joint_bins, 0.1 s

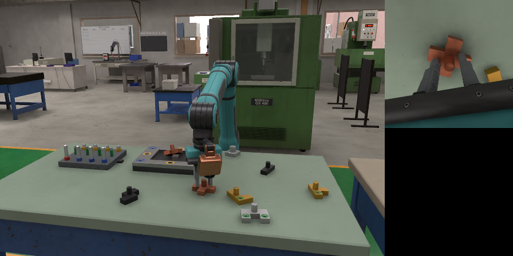R joints -9 19 84 0 77 -24, 833 120 883, 0 0 -100, -54 84 0, 34. Camera 1772 459 1331, -90 -36 -26, -37 93 -1

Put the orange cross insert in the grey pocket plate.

128 128 128 128 128 128 27
